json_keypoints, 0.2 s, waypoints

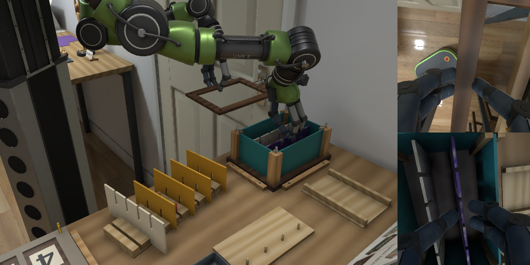R 635 54 107, 21 2 -98, 79 -60 16, 12, tips 0 -15 146, 12 14 146, -12 14 147. L 396 229 143, 0 0 -100, 81 -58 0, 17, tips 0 18 145, 12 -16 146, -12 -17 146. Base. Camera 658 -795 566, -26 83 -49, 96 29 -2
{"right": {"points": [609.6, 52.3, 224.3, 622.1, 63.8, 104.5, 647.1, 44.9, 109.5], "thumb": [0.0, -15.2, 145.5], "index": [11.5, 13.7, 146.3], "middle": [-11.5, 13.7, 146.6]}, "left": {"points": [396.1, 228.8, 262.6, 411.0, 218.2, 142.6, 381.0, 239.7, 142.6], "thumb": [0.0, 17.8, 144.9], "index": [11.5, -15.9, 146.5], "middle": [-11.5, -16.6, 146.1]}, "base": [0.0, 0.0, 0.000]}

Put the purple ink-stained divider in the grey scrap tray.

{"right": {"points": [608.7, 52.1, 205.3, 623.2, 62.2, 85.8, 644.7, 46.2, 90.2], "thumb": [0.0, -11.2, 145.5], "index": [11.5, 9.7, 146.3], "middle": [-11.5, 9.7, 146.6]}, "left": {"points": [395.5, 228.8, 263.1, 404.5, 222.5, 143.1, 386.6, 235.4, 143.1], "thumb": [0.0, -4.6, 134.4], "index": [11.5, 3.6, 138.1], "middle": [-11.5, -1.3, 140.6]}, "base": [0.2, 0.0, 0.000]}
